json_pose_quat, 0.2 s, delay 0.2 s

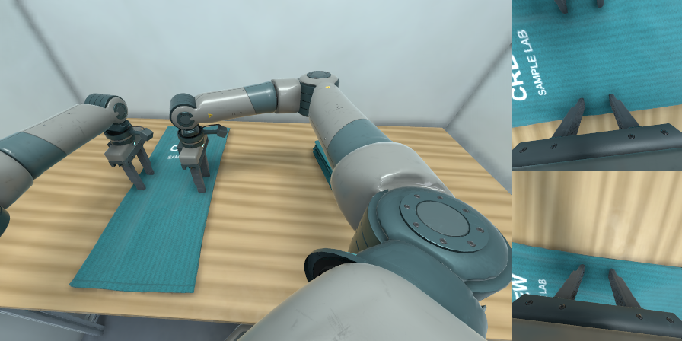R 577 -238 17, 0 0 -100, -71 70 0, 58. L 718 -95 17, 0 1 -100, -71 70 0, 59. Base. Head -42 45. Camera 116 -56 537, 52 -47 -71, -67 -74 0
{"right": {"position": [0.577, -0.238, 0.017], "rotation": [0.001, 0.386, -0.922, 0.001], "gripper": 0.058}, "left": {"position": [0.718, -0.095, 0.017], "rotation": [0.002, -0.385, 0.923, 0.003], "gripper": 0.059}, "base": [0.000, 0.000, 0.000], "head": [-0.733, 0.787]}

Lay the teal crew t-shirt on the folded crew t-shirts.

{"right": {"position": [0.577, -0.238, 0.013], "rotation": [0.001, 0.384, -0.923, 0.001]}, "left": {"position": [0.718, -0.095, 0.013], "rotation": [0.001, -0.385, 0.923, 0.004]}, "head": [-0.730, 0.788]}
